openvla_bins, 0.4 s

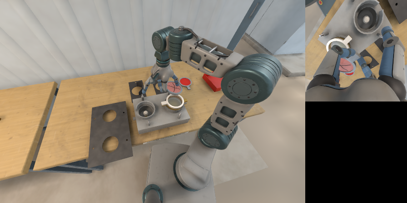R 47 -78 612, 2 57 82, -27 -79 55, 15, tips 0 -16 155, 98 0 155, 0 18 156, -97 0 156. Base. Head 7 55. Camera 686, 0 -57 -82

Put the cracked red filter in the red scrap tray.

196 104 153 129 130 125 1 128 128 128 128 128 128 128 128 128 128 128 128 128 128 128 128 128
